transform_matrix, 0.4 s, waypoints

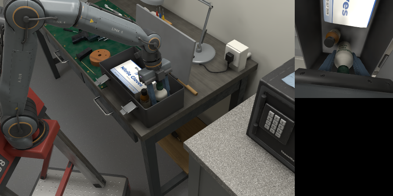R 546 230 66, 14 -15 -98, 71 70 -1, 56. Camera 708 -586 948, -18 67 -72, 98 17 -9
matrix: -0.690 0.711 0.136 0.546 0.695 0.703 -0.151 0.230 -0.203 -0.010 -0.979 0.066; gripper: 0.056

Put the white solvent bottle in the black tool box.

matrix: -0.690 0.711 0.136 0.546 0.695 0.703 -0.151 0.230 -0.203 -0.010 -0.979 0.064; gripper: 0.075
